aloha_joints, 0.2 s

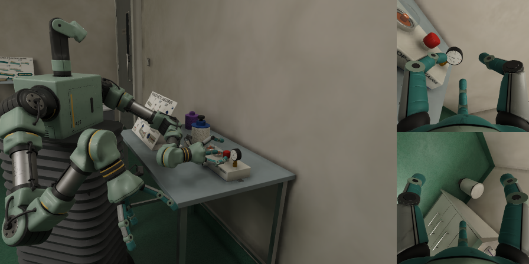R joints 28 34 0 124 102 -152 118, 504 -351 110, 53 0 -85, 70 -57 44, 142, tips 0 -82 147, 71 41 147, -71 41 147. L joints 63 15 -90 93 53 -165 -9, 627 166 140, 77 63 -2, 2 0 100, 69, tips 0 43 147, 37 -21 147, -37 -21 146. Torso joints 326. Base. Camera 740 -914 547, -18 94 -29, 98 21 5
[1.103, 0.262, -1.575, 1.619, 0.917, -2.871, -0.159, 0.49, 0.000, 0.043, 0.147, 0.037, -0.021, 0.147, -0.037, -0.021, 0.146, 0.495, 0.602, 0.006, 2.170, 1.776, -2.650, 2.060, 1.00, 0.000, -0.082, 0.147, 0.071, 0.041, 0.147, -0.071, 0.041, 0.147, 0.326, 0.000, 0.000, 0.000]

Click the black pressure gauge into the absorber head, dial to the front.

[1.046, 0.255, -1.467, 1.657, 0.814, -2.886, -0.271, 0.49, 0.000, 0.042, 0.146, 0.037, -0.021, 0.147, -0.038, -0.022, 0.146, 0.496, 0.602, 0.006, 2.170, 1.776, -2.650, 2.060, 1.00, 0.000, -0.082, 0.147, 0.071, 0.041, 0.147, -0.071, 0.041, 0.147, 0.326, 0.000, 0.000, 0.000]
